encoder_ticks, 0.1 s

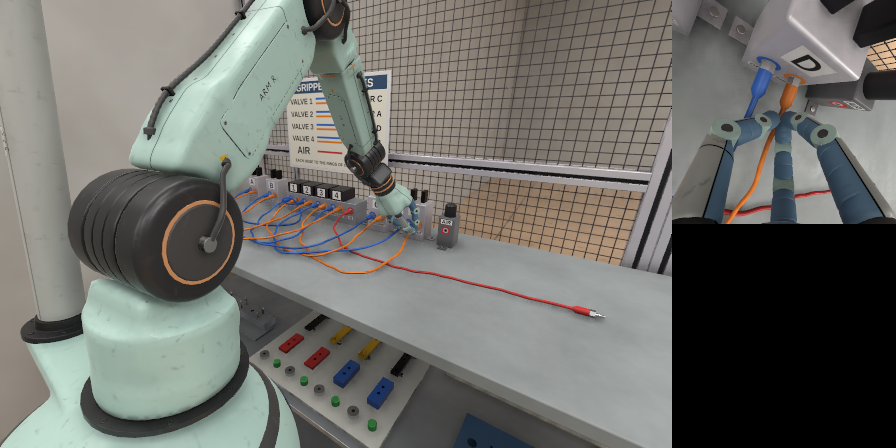R joints -10 34 102 108 -24 -15, 611 12 56, 51 -29 -81, -10 -96 28, 0, tips 0 -14 147, 6 1 149, -4 1 148. Torso joints 286. Base. Camera -149 -323 366, 74 58 -34, 61 -79 -2
1940,2430,3209,3273,1777,1880,0,0,-14,147,6,1,149,-4,1,148,286,0,0,2048

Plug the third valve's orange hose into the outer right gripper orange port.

1939,2430,3211,3272,1777,1882,8,0,-14,143,-3,-2,141,3,-2,140,286,0,0,2048
